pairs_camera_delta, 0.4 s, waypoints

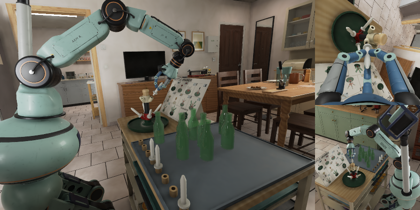R 8 -102 861, -52 70 48, -17 -64 75, 8, tips 0 -12 146, 10 5 146, -11 6 147. Base. Camera 344, -6 -97 -23

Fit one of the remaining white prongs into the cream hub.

position x=-3 y=+4 z=+2 grip=-8 thumb thumb_x=+0 thumb_y=+15 thumb_z=-8 index index_x=-20 index_y=-11 index_z=-13 middle middle_x=+19 middle_y=-12 middle_z=-12 | base forward=+0 left=+0 turn_left=+0.0
